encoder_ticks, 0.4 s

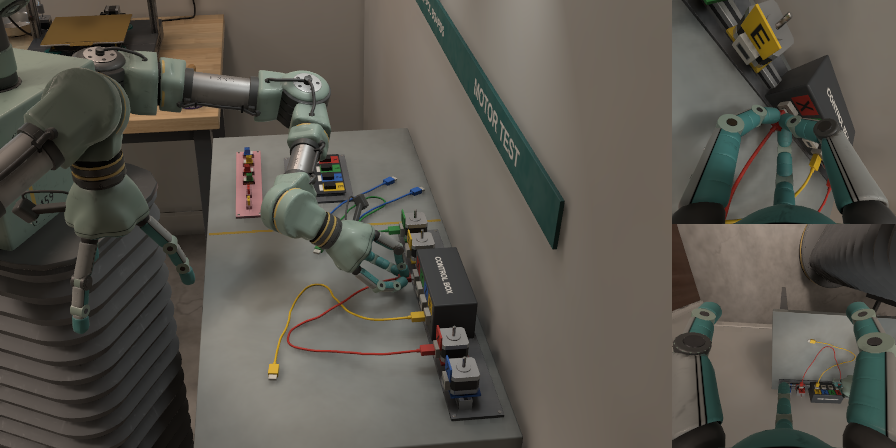R joints 113 51 -79 116 -116 139 108, 380 -245 296, 0 0 -100, 0 100 0, 142, tips 0 -82 147, 71 41 147, -71 41 147. L joints 79 33 -101 109 60 -113 -35, 613 211 50, 74 33 -59, 54 24 81, 4, tips 0 2 144, 13 -6 145, -13 -6 145. Torso joints 363. Base. Camera 925 -912 914, -30 78 -55, 93 36 -1
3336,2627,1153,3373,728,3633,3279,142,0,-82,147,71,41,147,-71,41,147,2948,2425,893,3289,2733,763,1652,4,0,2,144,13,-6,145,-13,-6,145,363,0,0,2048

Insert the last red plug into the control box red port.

3336,2626,1153,3372,728,3633,3279,142,0,-82,147,71,41,147,-71,41,147,2951,2428,894,3284,2729,770,1644,0,0,0,143,-11,1,130,11,0,131,363,0,0,2048
